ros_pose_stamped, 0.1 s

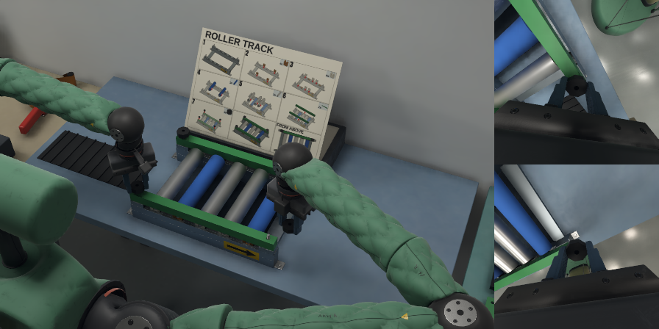R 559 -328 148, 0 -1 -100, -26 -97 1, 34. L 536 96 118, 0 0 -100, -71 70 0, 34. Base. Camera -390 -682 1322, 65 32 -69, 43 -90 -1
right_pose: {position: {x: 0.5589, y: -0.3275, z: 0.1481}, orientation: {x: 0.991, y: -0.132, z: 0.003, w: 0.003}}
right_gripper: {position: 0.0342}
left_pose: {position: {x: 0.5363, y: 0.0955, z: 0.1185}, orientation: {x: 0.386, y: -0.923, z: 0.001, w: 0.003}}
left_gripper: {position: 0.0342}
base: {forward: 0.0000, left: 0.0000, turn_left: 0.000}

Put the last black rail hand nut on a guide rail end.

right_pose: {position: {x: 0.5488, y: -0.3040, z: 0.1555}, orientation: {x: 0.999, y: -0.050, z: 0.002, w: 0.002}}
right_gripper: {position: 0.0000}
left_pose: {position: {x: 0.5367, y: 0.0951, z: 0.1183}, orientation: {x: 0.386, y: -0.923, z: 0.001, w: 0.003}}
left_gripper: {position: 0.0247}
